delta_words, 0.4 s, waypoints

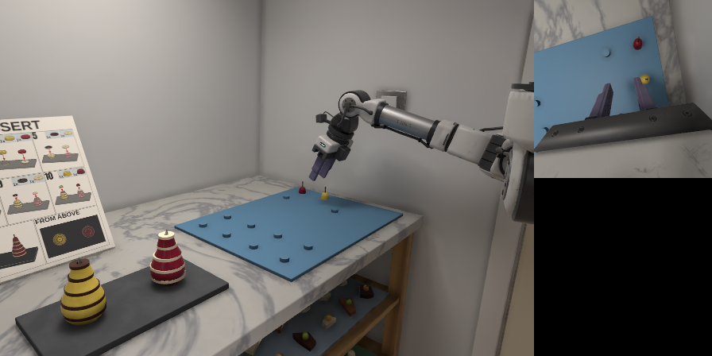R 151 259 1040, -32 90 29, 69 1 73, 38. Base. Camera 352, 0 25 97, 100 -2 0

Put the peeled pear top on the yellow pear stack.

R right 27 down 23 away 39 tipaway 0
